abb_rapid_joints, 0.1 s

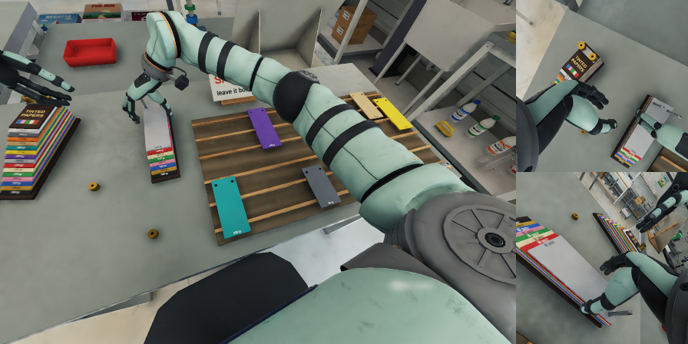R joints 89 25 -55 55 -106 82 113, 618 29 49, -1 1 -100, 9 100 1, 68, tips 13 -1 104, 18 80 105, 4 80 105. L joints 130 51 -128 69 -57 77 -112, 621 161 148, -18 -70 -69, -33 -62 72, 30, tips 13 -18 104, 20 -60 106, 5 -61 105. Torso joints 177. Base. Head -26 49. Camera 171 -33 427, 42 -29 -86, -42 -90 9
T_ROB_R: MoveAbsJ [89.3,25.2,-55.1,54.5,-105.8,81.8,112.8], vmax, fine, tool0;
T_ROB_R: g_MoveTo 68.1;
T_ROB_R: Set_thumb [12.8,-1.1,104.3];
T_ROB_R: Set_index [17.9,79.7,105.5];
T_ROB_R: Set_middle [3.6,79.5,105.5];
T_ROB_L: MoveAbsJ [130.0,51.1,-127.8,69.3,-57.4,77.1,-111.5], vmax, fine, tool0;
T_ROB_L: g_MoveTo 29.9;
T_ROB_L: Set_thumb [12.8,-18.1,104.3];
T_ROB_L: Set_index [19.7,-60.4,105.6];
T_ROB_L: Set_middle [5.3,-60.8,105.3];
Set_torso [177.2];
Set_base [0.0,0.0,0.0];
Set_head [-25.7,48.8];

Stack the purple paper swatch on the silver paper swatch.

T_ROB_R: MoveAbsJ [89.3,28.4,-54.7,57.9,-105.3,83.2,113.2], vmax, fine, tool0;
T_ROB_R: g_MoveTo 68.0;
T_ROB_R: Set_thumb [13.2,-0.9,105.0];
T_ROB_R: Set_index [17.8,79.2,105.4];
T_ROB_R: Set_middle [3.7,79.7,105.5];
T_ROB_L: MoveAbsJ [130.1,51.0,-127.8,69.3,-57.4,77.1,-111.5], vmax, fine, tool0;
T_ROB_L: g_MoveTo 30.1;
T_ROB_L: Set_thumb [12.9,-17.2,104.7];
T_ROB_L: Set_index [19.6,-60.5,105.6];
T_ROB_L: Set_middle [5.2,-60.9,105.3];
Set_base [0.1,0.0,0.0];
